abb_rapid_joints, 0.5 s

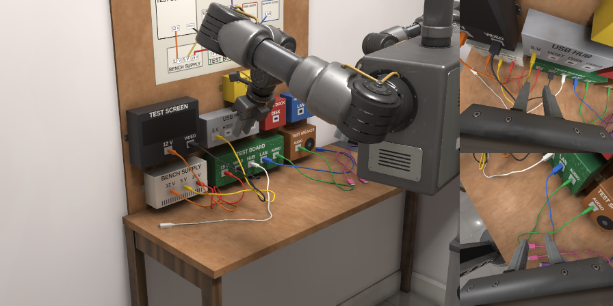R joints 108 64 -118 133 -51 -6 -84, 426 -287 142, 22 37 -90, 85 -52 0, 33. L joints 110 3 -108 102 -70 -14 0, 573 9 213, 50 -7 -86, -15 -99 0, 26. Torso joints 730. Base. Camera -489 1357 780, 60 -73 -35, -78 -63 -2
T_ROB_R: MoveAbsJ [107.6,64.1,-118.0,132.9,-50.8,-5.6,-83.8], vmax, fine, tool0;
T_ROB_R: g_MoveTo 32.7;
T_ROB_L: MoveAbsJ [110.1,3.2,-107.9,102.2,-69.6,-14.1,0.5], vmax, fine, tool0;
T_ROB_L: g_MoveTo 25.7;
Set_torso [729.7];
Set_base [0.0,0.0,0.0];

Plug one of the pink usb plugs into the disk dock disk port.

T_ROB_R: MoveAbsJ [101.2,64.3,-121.2,116.7,-47.1,17.5,-134.2], vmax, fine, tool0;
T_ROB_L: MoveAbsJ [114.1,21.1,-110.8,111.8,-69.0,0.0,-6.1], vmax, fine, tool0;
